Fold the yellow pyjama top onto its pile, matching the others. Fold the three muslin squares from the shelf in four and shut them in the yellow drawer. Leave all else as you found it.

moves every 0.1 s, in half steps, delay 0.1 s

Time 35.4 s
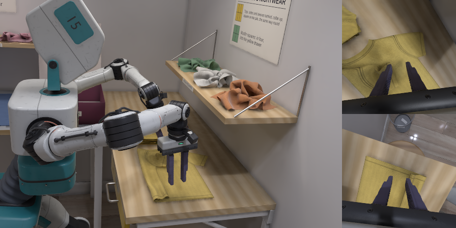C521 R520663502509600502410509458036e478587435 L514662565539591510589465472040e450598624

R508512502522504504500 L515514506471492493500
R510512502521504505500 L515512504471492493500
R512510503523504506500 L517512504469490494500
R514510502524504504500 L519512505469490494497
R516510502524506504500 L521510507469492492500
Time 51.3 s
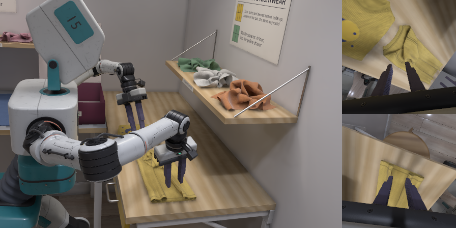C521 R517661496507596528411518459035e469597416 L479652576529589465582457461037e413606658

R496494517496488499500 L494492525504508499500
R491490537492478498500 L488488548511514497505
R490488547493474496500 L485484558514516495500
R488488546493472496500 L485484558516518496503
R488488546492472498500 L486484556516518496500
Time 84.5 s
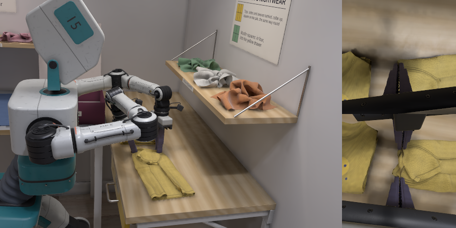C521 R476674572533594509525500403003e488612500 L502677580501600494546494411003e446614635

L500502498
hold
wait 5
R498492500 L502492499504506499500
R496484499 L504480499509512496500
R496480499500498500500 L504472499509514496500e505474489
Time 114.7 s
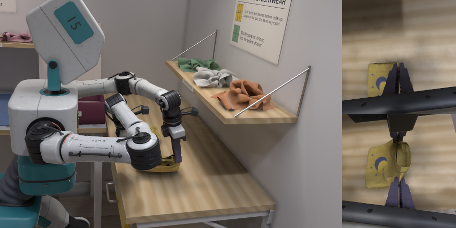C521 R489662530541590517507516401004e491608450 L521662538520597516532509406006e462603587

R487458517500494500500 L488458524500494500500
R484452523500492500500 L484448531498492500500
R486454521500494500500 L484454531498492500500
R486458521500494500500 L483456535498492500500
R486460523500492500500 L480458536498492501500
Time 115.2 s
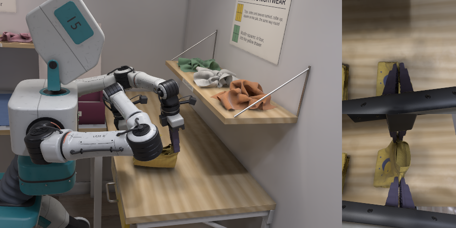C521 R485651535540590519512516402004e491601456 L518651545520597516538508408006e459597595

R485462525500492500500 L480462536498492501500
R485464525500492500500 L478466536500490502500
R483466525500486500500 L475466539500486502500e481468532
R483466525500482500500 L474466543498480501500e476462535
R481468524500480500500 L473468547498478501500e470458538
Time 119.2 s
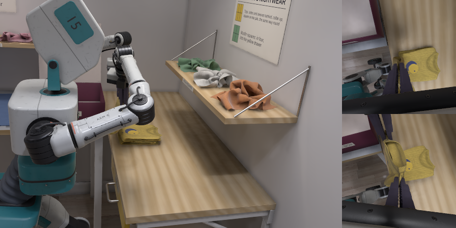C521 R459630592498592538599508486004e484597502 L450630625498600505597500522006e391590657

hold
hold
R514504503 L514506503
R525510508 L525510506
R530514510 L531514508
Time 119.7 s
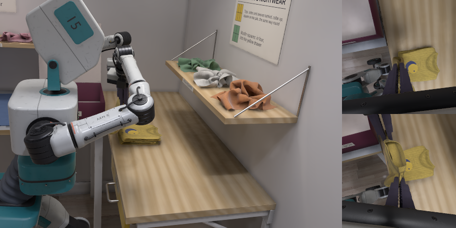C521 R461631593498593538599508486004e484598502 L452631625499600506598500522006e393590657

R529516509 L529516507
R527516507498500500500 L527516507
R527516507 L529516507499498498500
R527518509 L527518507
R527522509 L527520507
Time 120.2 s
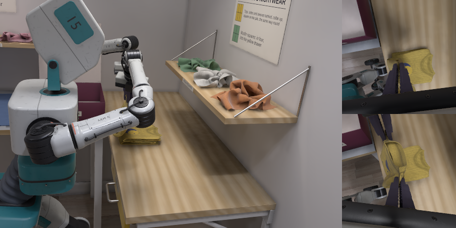C521 R469635595498593537599508486004e485601502 L460635628499600505597500523006e397590657

R525524506 L527524507
R528524505 L525526506
R527524507 L525526506
R525526506 L525526506
R521528505 L523526506
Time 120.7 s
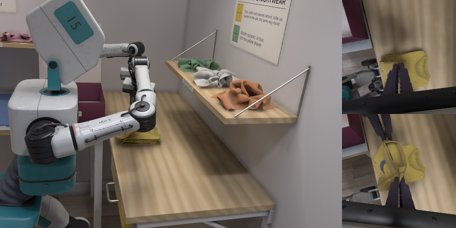C521 R475641597498593537599508486004e486604502 L466641629499600505597500523006e401591656

R521526505 L521526507e511498497
R521526505 L521526505
R521526505 L521524505
R519526505 L519526505
R517526504 L519526505
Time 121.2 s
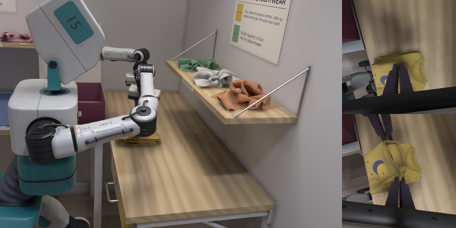C521 R482649599498593537599508486004e487609502 L473649631499600505597500523006e405592656

R517526504 L517526504
R518524503 L515526504
R515524504 L515524504
R514522503 L514522503
R512520503 L512520503
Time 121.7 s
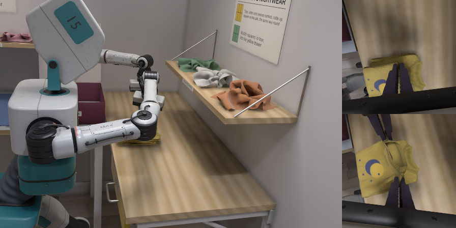C521 R486656600498593537599508486004e487612502 L477656632499600505597500523006e408593656

R510520502 L510520502
R510520502 L510518502
R508520502 L510518502
R508518502 L508518502
R508516502 L506518501
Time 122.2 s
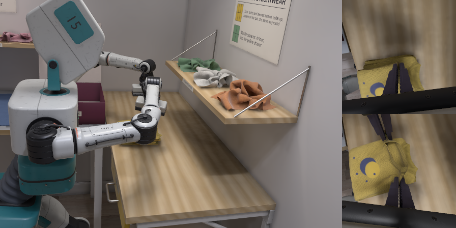C521 R489662601498593537599508486004e487616503 L480662633499600505597500523006e410595655

R506514501 L506516501
R504514501 L504514501
R502510500 L502508500
L500504500
hold
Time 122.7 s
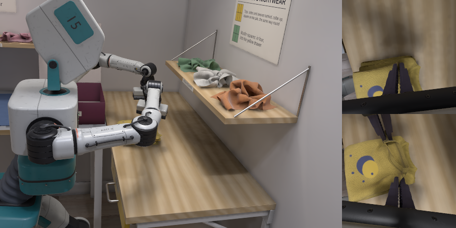C521 R490665601498593537599508486004e487617503 L481665633499600505597499523006e411596655

hold
hold
R506500501500504500500 L504502501
R512498503500508500510 L508502502500500500510
R512500503500504500507 L512500503500500500505
R511500505500500500518 L512500503500500500516
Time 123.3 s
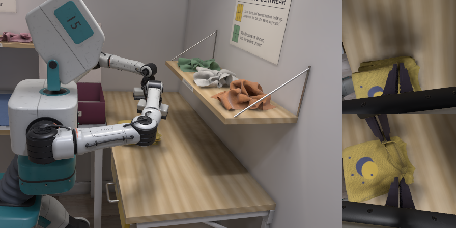C521 R491664601499593537598508482007e487617503 L482665633499600505597500523006e412596655

R509500504 L512502503
R509500504500500498513 L511502505500500498518
R512500503501500496500 L511500505501500496500
R512500503502500492500 L512498503502500492500
R514500503502500490500 L514500503502500490500
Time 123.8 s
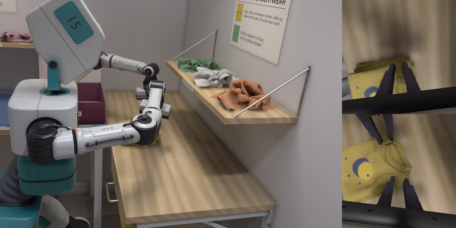C521 R494664602501593538598506482024e487616504 L485665635501600505597498522024e413596655

R514500503502500490500 L514500503502500490500e494494500
R517500504502500490500 L517500504502500490500
R521500505502500490500 L519500505502500492503
R523502506502500492500 L523502506502500492500
R525502506502500492500 L525502506502500490500
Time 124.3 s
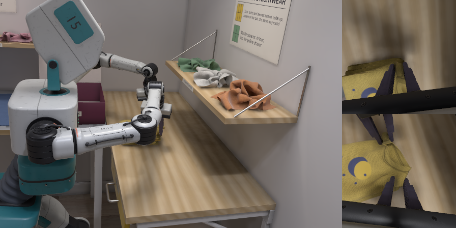C521 R500664604509591540598498483024e487616503 L490665636510599508597489522024e413596655

R523502506502500490500 L523500506502500490500
R521500507502502490500 L519500505502500490500
R517500504502502490500 L517502504502500490497
R512500503502500490505 L512502503502500490500
R506494500504504493500 L506494501502500492500
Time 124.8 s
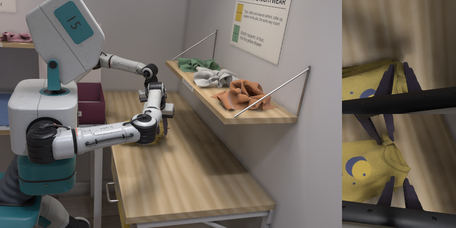C521 R504664605516589542598490482024e487615503 L495665637518598510596481522027e413596655

R501484496503508495508 L501482502502500492510
R498470493503508495500 L498470501501500494506
R496460491504508493505 L493460502501500494512
R495456488503510495500 L493456502501500494500
R493458488503510497500 L491458502501502496500
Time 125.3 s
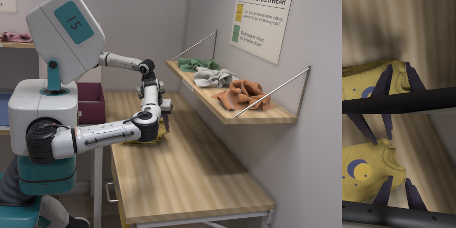C521 R504656603525586544595485474036e488610500 L495656638525596512594473521033e408595656

R493464480504518499500 L487464503504514501504
R493470471505528503500 L481470503505526505500
R490472458507534506500 L472472503506532508500e483492502
R487474445506534508503 L464472505506534510500e477492502
R486476432506532508500 L455474505506534510500
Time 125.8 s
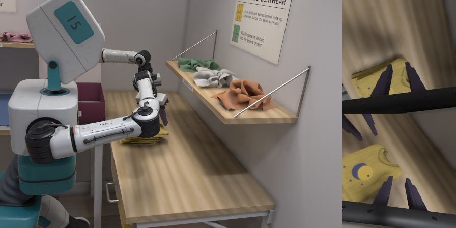C521 R501647593534585541586490450036e490605493 L488648639523597510597477498037e403594657

R485478424506532508504 L449476505506532510503
R483480415506534508500 L443478506506532510500
R483482415504532507500 L445480506506530508500
R489490448501520504500 L466488504503520505500
R496498483500506502500 L487496501
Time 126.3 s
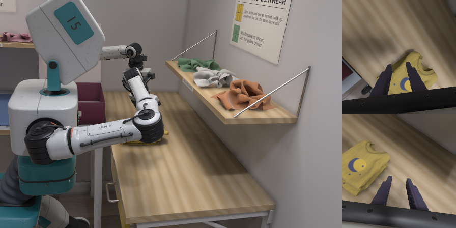C521 R498642574540584536569498428040e492602479 L475642640520598509594484471040e394596659

hold
hold
hold
R501498482499508504500 L502502486501514504510
R504496462499516506500 L504504470502528507520
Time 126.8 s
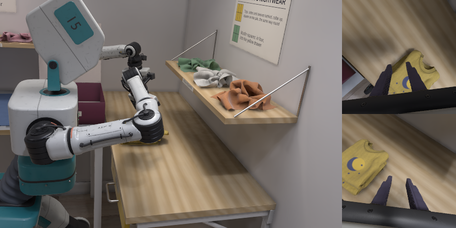C521 R498642572539585534568498427040e492602479 L475642639518598508593486466040e395596659

R506494452497518505500 L506504462502534509500
R506494454497520505500 L503506464500536508530
R506496454496520507500 L502508468500536508500e518488492
R506496454496518507500 L502508468500534508517e518488492
R504494453498518508500 L504510468500534508500e523490491
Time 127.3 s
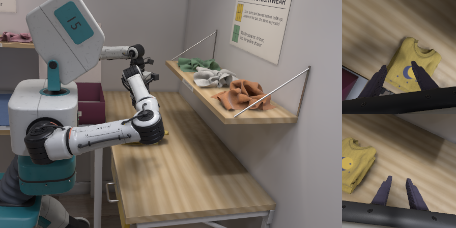C521 R499641559540588525554500416040e492600472 L476644629512599504578493438081e401593657

R504494453499520506500 L502512469500534508510
R505496456497520505500 L501512471502534507500
R505496456496518507500 L501514471500534506503
R506494454496518507500e491476471 L501520471500532508500
R506494454497520505500e486464467 L503524472500530506503
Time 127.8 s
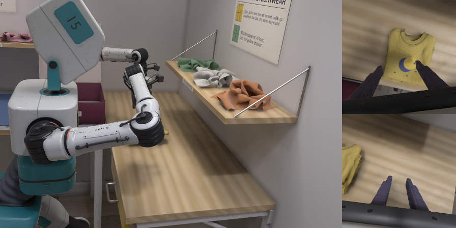C521 R501639547538591516538500407040e491597465 L476648621506600502555499416094e407592655

R506494454497520505500e489476470 L501526471499530506500
R505496458498518508500 L501532473499530506504
R503498474 L502534478499530506500
L502532486499528506500
R500500500498500500500 L501530494500518502500
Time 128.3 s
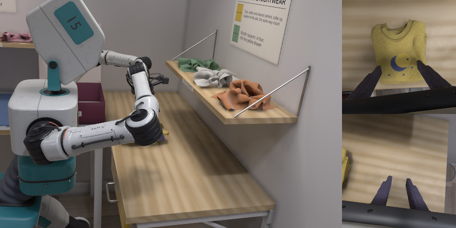C521 R502638538536593510526501404040e490594460 L477656615501600501531500405101e412593654

R500500502 L500530498500506500500
L500530500
L500528500e502504500
L500524500
L500516500
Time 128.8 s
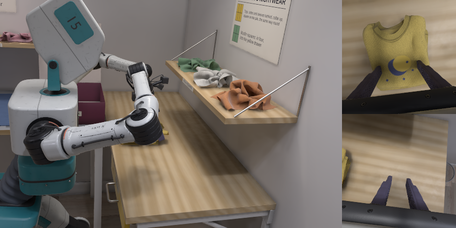C521 R502638539536593510526500404040e490594460 L477664615500600501526500403101e413596654

L498508500
L496502499
L492500498
L488500499
L486500498
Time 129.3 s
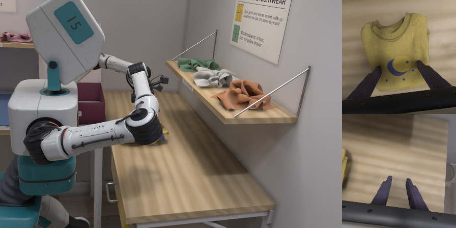C521 R502638539536593510526500404040e490594460 L475665614500600500526500403101e412597655

L486502497
L483502494
L483500496
L488500497
hold
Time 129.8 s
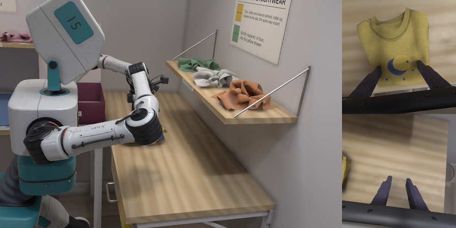C521 R502638539536593510526500404040e490594460 L472665613501600501526500404101e410597656

hold
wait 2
L500504500
L500506500
L500506500
L500506500
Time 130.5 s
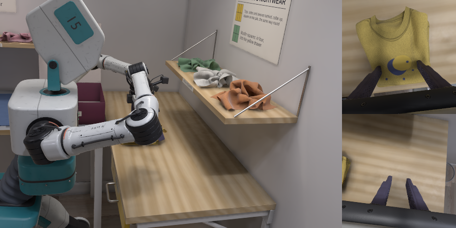C521 R502638539536593510526500404040e490594460 L472666613500600500526500404101e410597656

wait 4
L500502500
hold
hold
L496502499
L492502498
L490502498
L488502497
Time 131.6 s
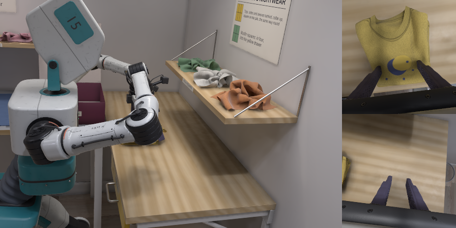C521 R502638539536593510526500404040e490594460 L471666613501600500526500404101e409598657

L485502496
L482502497
L484504498
L486502497
L488502497
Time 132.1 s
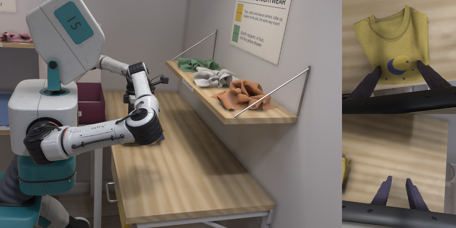C521 R502638539536593510526500404040e490594460 L468666612501600500526500404101e407598657

L490502498
hold
hold
hold
L494502499
L492502498
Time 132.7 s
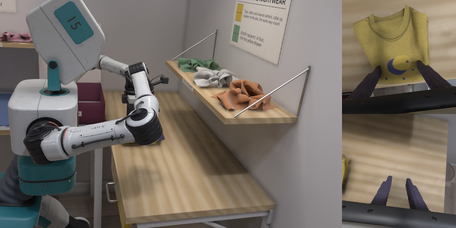C521 R502638539536593510526500404040e490594460 L466666612501600500526500404101e407598658

L490502499
L490502499
L490502498
L492502498
L496494499
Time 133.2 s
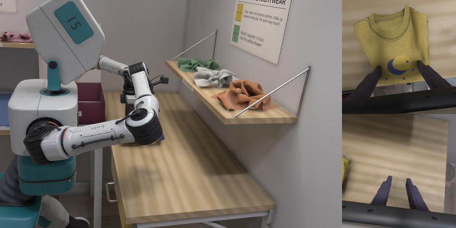C521 R502638539536593510526500404040e490594460 L464666611501600500526500404101e405599658

L498486500
L498472500
L498462500
L500474500
L500492500
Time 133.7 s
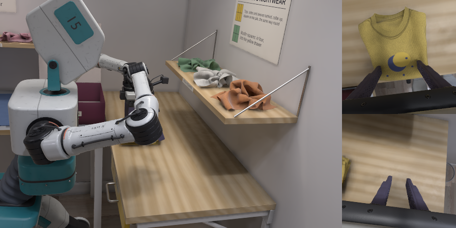C521 R502638539536593510526500404040e490594460 L464659611500600500526500404101e405597658

hold
hold
L504482501
L505462503e502480492
L507454504
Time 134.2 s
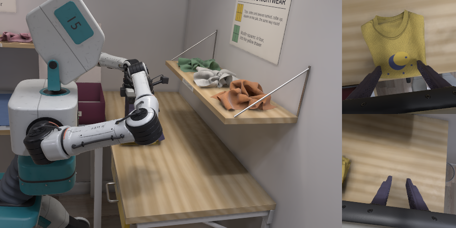C521 R502638539536593510526500404040e490594460 L464655611500600500526500404101e405595657

L509456506
L510458511501500496500
L511456513502500492500
L510454519502500492500
L512454524502500492500
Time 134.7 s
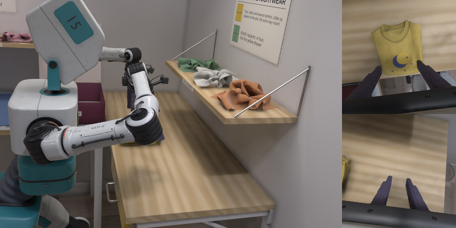C521 R502638539536593510526500404040e490594460 L467643615505600501526500403101e404592656

L515456531504500493500
L514458533504500493500
L509474521501500494500e490490498
hold
L500500500
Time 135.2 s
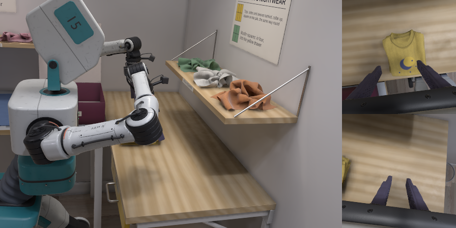C521 R502638539536593510526500404040e490594460 L470634621510599503526500403101e402590656

hold
hold
R500494500 L500494500
R500484500e500482500 L500484500e500484500
R500472500e500470500 L500472500e500470500
R500462500e500462500 L500462500e500462500
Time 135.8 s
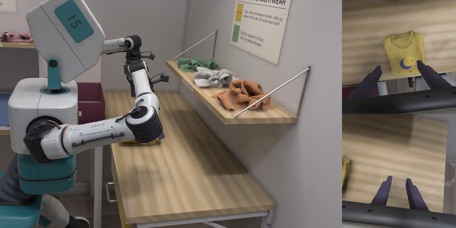C521 R502634539536593510526500404040e490590460 L470631620510599503526500403101e402587656

R500454500e500458500 L500454500e502460499
R500450500e498454501 L500450500e502456499
R500456500e500458500 L500456500e500458498
R500460500e500460500 L500460500e500460500
R500460500e500460500 L500460500e500460500
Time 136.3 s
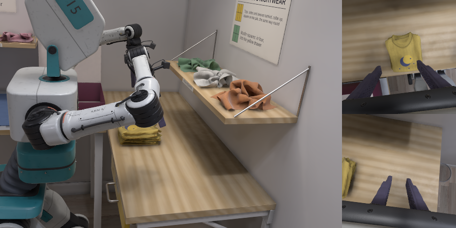C521 R502622539536593510526500404040e489579460 L470618620510599503526500403101e402575655

R500462500e500462500 L500462500e500460500
R500462500e500462500 L500462500e500460500
R500460500e500460500 L500460500e500460500
R500460500e500460500 L500460500e500460500
R500460500e500460500 L500460500e500460500
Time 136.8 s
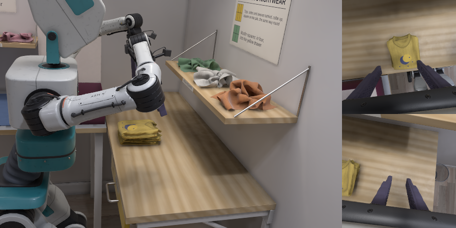C521 R502611538536593510526500404040e489568460 L470607620510599503526500403101e402564655

R500462500e500460500 L500460500e500460500
R500462500e500460500 L500460500e500460500
R500462500e500462500 L500464500e500462500
R500462500e500462500 L500464500e500462500
R500460500e500462500 L500460500e500462500
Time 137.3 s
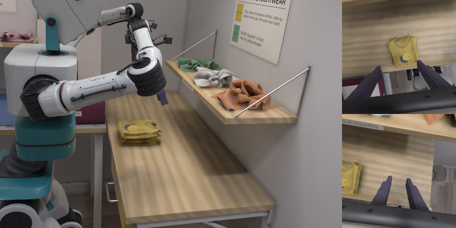C521 R502600539536593510526500404040e489557460 L470597620510599503526500403101e402553655

R500462500e500462500 L500462500e500462500
R500466500e500464500 L500466500e500462500
R500472500e502466499 L500472500e500466502
R500482500e502474499 L500480500e500474502
hold
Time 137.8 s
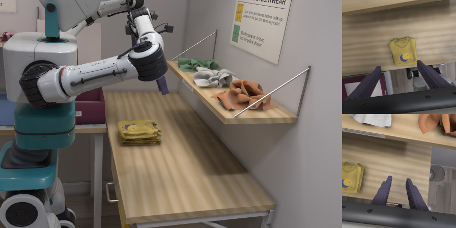C521 R502592539536593510526500404040e490548460 L470588620510599503526500403101e402544656

hold
hold
R500496500
hold
E500497
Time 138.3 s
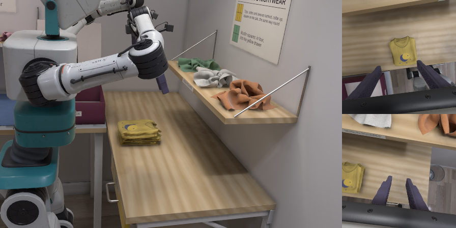C521 R502592538536593510526500404040e490548460 L470588620510599503526500403101e402544656

E500478
E500450
E500422
E500412
E500424
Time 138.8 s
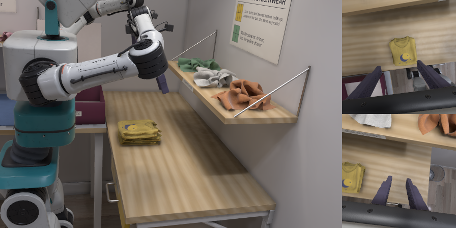C521 R502592539536593510526500404040e490547460 L470588620510599503526500403101e402544656

E500453
hold
hold
hold
hold
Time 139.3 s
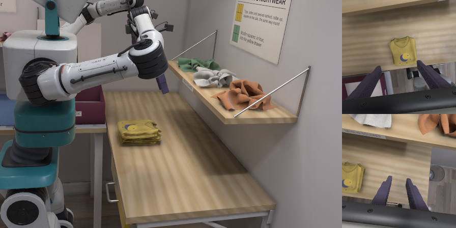C521 R502592539536593510526500404040e490547460 L470588620510599503526500403101e402544656

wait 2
R505478503500500500515e491478502 L514480495501500496507
R511454507500500500530e484458504 L529460491502500492514
R514446510e485460511 L534454488502502490500
R515452512500502500540e488472513 L536458489502500490521
R517456513500502500524e486470515 L540462490502500490500
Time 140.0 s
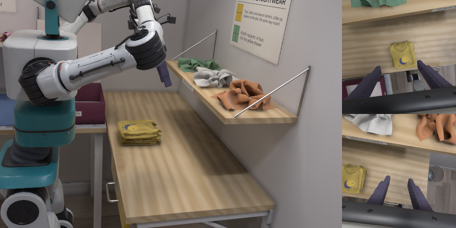C521 R504584540536593510526500404061e487541461 L474581619514599504526500403113e405540653

R519458513500500500520e482466512 L540464490502500490507
R521464516e486472515 L540468488502500490500
R523470516500500498506 L542474488502500490500
R524476519 L544480491502500492500
R526478519500500500505 L546484491502500492500
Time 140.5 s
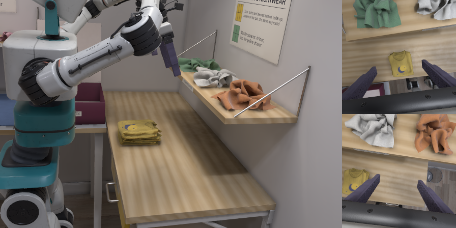C521 R509574544536593509526500403106e484534466 L485572616523597506526500403128e411535648

R530480520 L548484490502500492500
R531482523500500498506 L548484490502500492500
R533484525 L550486490502500492500
R535484525502500499505 L552488491502500490500
R539486526 L554488491502500490500
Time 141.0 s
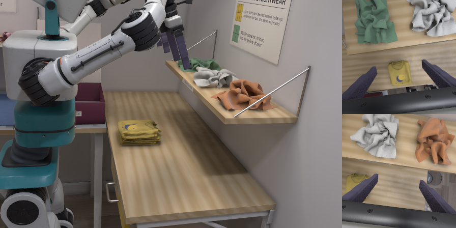C521 R517568550536593509526500403117e483533474 L498568613529596508526501403128e419532642

R540490529500500500506 L554490489500500492500
R541494531 L556494490502500492500e528492472
R542496529 L554498491502500492500e525492474
R527496517 L534498494
R509498506
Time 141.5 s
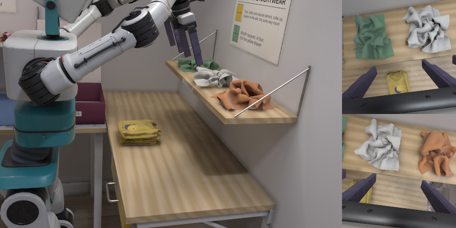C521 R529566558535593509526500403128e481533488 L514566611535593510526500403128e428530635

L500498500
hold
R502502500500502498481 L500500500500500498487
R509510506500504498500 L503506503501500496500
R515518512501506496461 L507508506501500494475
